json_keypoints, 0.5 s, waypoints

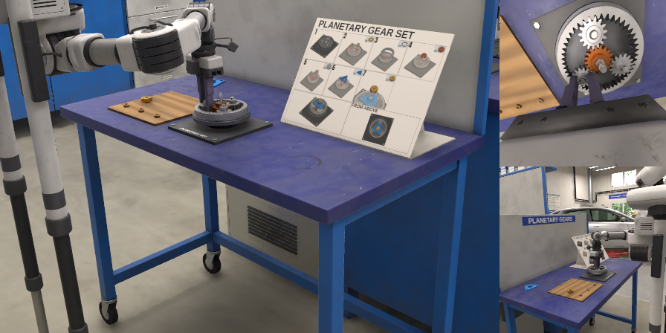R 583 -103 76, 0 -1 -100, 1 -100 1, 19. Base. Camera -322 -1540 549, 54 75 -37, 80 -60 -4
{"arm": {"points": [582.6, -102.7, 196.1, 582.8, -83.8, 76.0, 583.3, -122.9, 76.2]}, "base": [0.0, 0.0, 0.000]}

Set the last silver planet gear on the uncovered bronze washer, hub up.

{"arm": {"points": [582.6, -102.6, 192.3, 582.9, -88.6, 72.2, 583.3, -118.0, 72.4]}, "base": [0.0, -0.1, 0.000]}
